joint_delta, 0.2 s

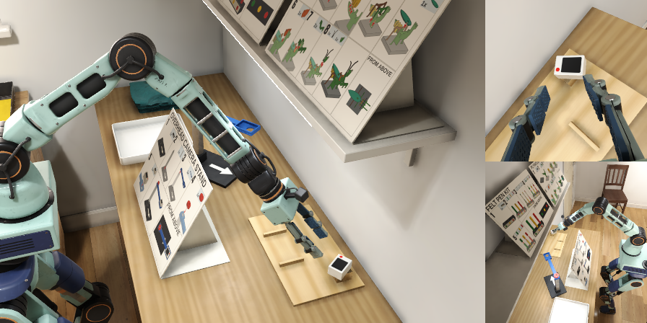R joints 2 52 -20 92 -83 -4 -65, 707 -229 880, 56 -29 -78, -59 -80 -13, 54. Torso joints 375. Base. Camera 225 -1049 1788, 27 77 -58, 95 -32 0

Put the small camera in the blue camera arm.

R559492500503490375407500 B500500500
